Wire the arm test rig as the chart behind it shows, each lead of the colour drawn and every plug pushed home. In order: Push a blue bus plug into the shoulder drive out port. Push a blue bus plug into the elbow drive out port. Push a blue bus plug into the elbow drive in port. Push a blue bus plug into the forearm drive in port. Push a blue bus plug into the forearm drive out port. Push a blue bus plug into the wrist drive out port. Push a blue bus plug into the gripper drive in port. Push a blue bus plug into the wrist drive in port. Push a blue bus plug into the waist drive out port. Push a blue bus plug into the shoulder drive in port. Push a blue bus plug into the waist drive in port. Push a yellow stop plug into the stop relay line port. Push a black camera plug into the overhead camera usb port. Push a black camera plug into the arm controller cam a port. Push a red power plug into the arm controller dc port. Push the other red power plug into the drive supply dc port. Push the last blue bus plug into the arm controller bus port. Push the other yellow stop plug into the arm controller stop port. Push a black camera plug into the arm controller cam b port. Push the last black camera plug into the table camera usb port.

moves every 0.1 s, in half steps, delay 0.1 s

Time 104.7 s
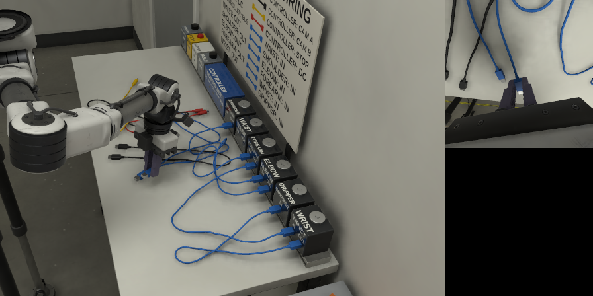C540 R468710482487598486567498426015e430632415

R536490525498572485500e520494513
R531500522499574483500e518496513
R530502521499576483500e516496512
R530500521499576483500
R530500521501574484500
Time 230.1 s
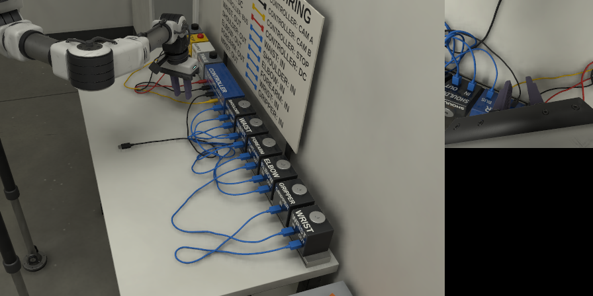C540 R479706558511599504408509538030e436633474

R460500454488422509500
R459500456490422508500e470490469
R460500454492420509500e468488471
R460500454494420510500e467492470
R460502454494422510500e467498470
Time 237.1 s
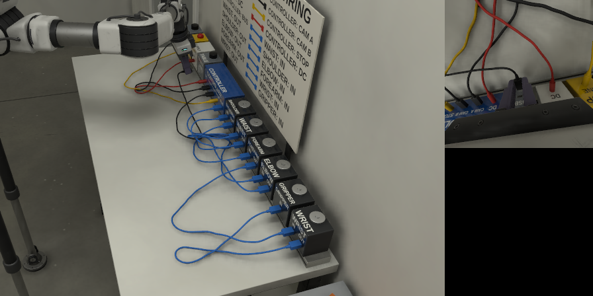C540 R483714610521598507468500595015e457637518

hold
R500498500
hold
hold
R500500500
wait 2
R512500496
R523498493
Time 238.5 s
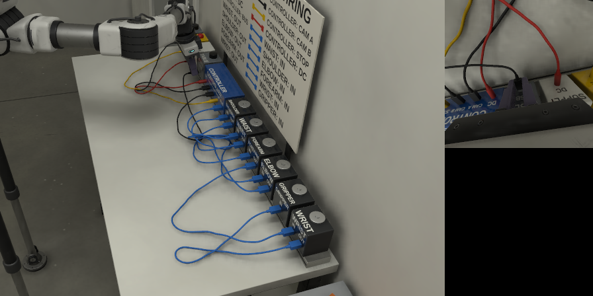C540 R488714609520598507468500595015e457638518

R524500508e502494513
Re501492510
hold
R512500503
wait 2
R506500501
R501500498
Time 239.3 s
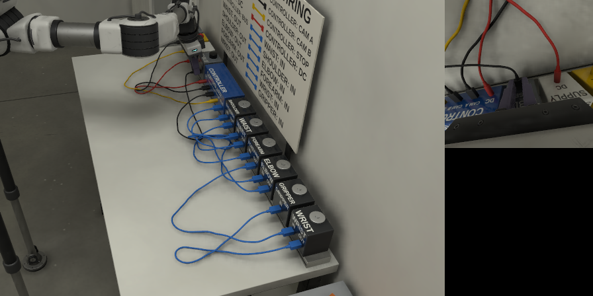C540 R489714610519598507468500595015e457637519

R499500497
hold
hold
R499500497498500499515
hold
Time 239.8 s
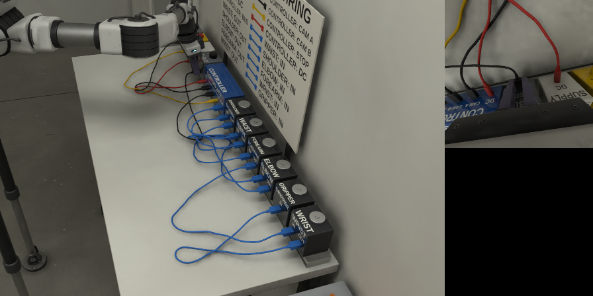C540 R489714610521597508468499595015e457637518

hold
hold
hold
R499500502
hold
hold
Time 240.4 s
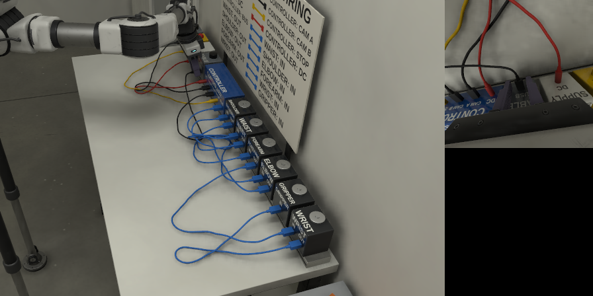C540 R489714609521597507468500595030e457637518

hold
R494480499
R483462494
R452452482500500504500
R422456470497500508500e490468463
R399456466494500513500e488464462
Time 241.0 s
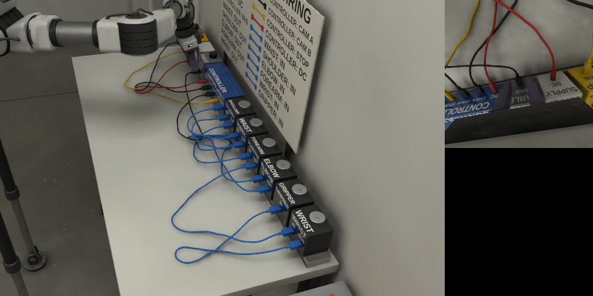C540 R483707607520598507468500595030e456632514

R394456463493500519500e488466467
R394456463491500523500e488472474
R402458465491500523500e490478475
R421466472493500519500e492484483
R443476481496500514500
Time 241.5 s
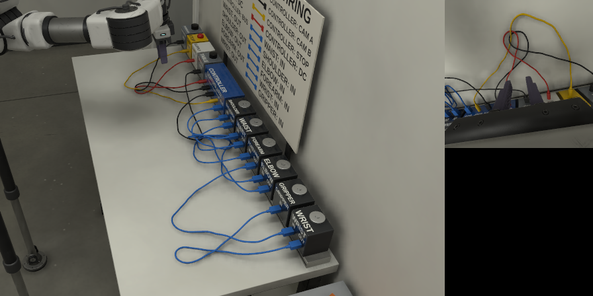C540 R458696599505600501468500595030e453625507

R470486491497500508500
hold
R498500499
hold
hold
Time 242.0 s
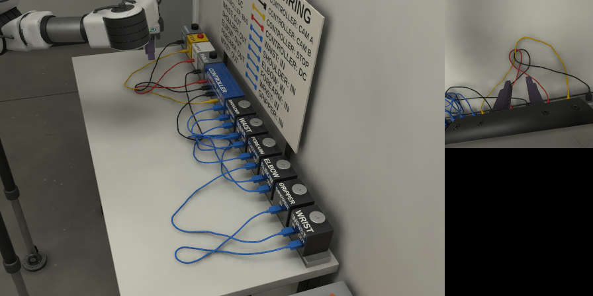C540 R452693597500600500468500595030e452625506

hold
hold
hold
hold
hold
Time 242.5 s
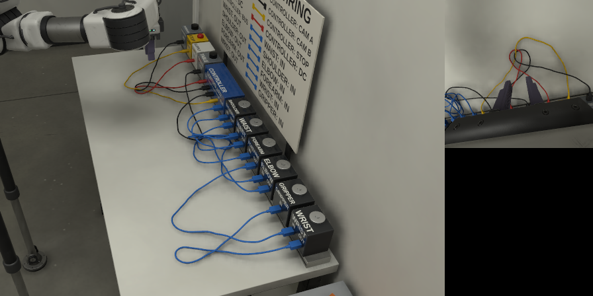C540 R452693597500600500468500595030e452625506

hold
hold
hold
hold
hold
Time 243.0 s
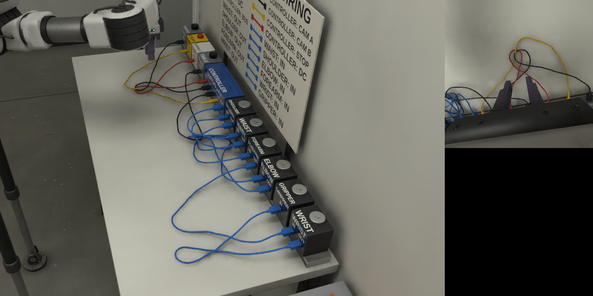C540 R452693597500600500468500595030e452625506

done
